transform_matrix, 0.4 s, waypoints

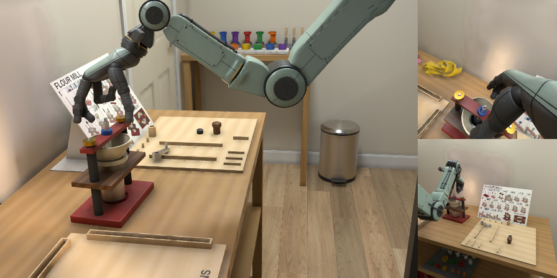R 471 566 233, -21 19 -96, 75 66 -3, 93, tips 22 -4 149, 28 121 150, 6 96 147, -13 49 79. Base. Camera -524 1048 582, 73 -58 -36, -63 -77 -3
matrix: -0.627 0.750 -0.210 0.471 0.727 0.661 0.188 0.566 0.280 -0.035 -0.959 0.233; gripper: 0.093; thumb: 0.022 -0.004 0.149; index: 0.028 0.121 0.150; middle: 0.006 0.096 0.147; ring: -0.013 0.049 0.079
base: 0.000 0.000 0.000

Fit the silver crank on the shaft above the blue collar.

matrix: -0.627 0.750 -0.210 0.471 0.727 0.660 0.188 0.566 0.280 -0.035 -0.959 0.233; gripper: 0.115; thumb: 0.019 -0.013 0.147; index: 0.031 0.125 0.150; middle: 0.008 0.126 0.150; ring: -0.013 0.048 0.079
